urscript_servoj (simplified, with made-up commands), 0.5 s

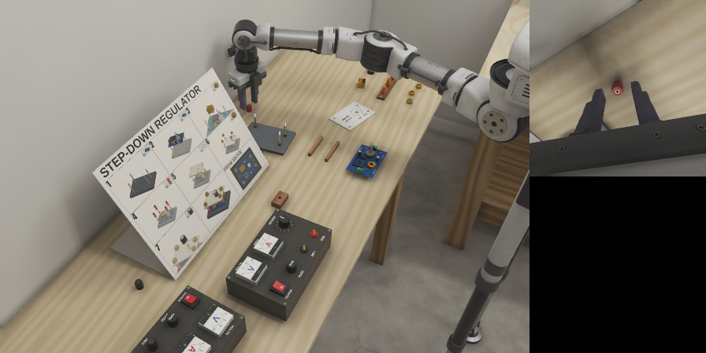R joints 10 93 -87 46 -90 93 -140, 915 152 32, 1 0 -100, -7 -100 0, 37. Torso joints 628. Base. Camera 43 1054 930, 48 -53 -70, -76 -65 -4
servoj([0.1825, 1.6257, -1.5242, 0.8079, -1.5718, 1.6304, -2.4482])
rq_move(170)
set_torso([0.628])
set_base([0.000, 0.000, 0.0000])

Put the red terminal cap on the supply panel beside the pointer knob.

servoj([0.1876, 1.6031, -1.5342, 0.8188, -1.5800, 1.6078, -2.4428])
rq_move(255)
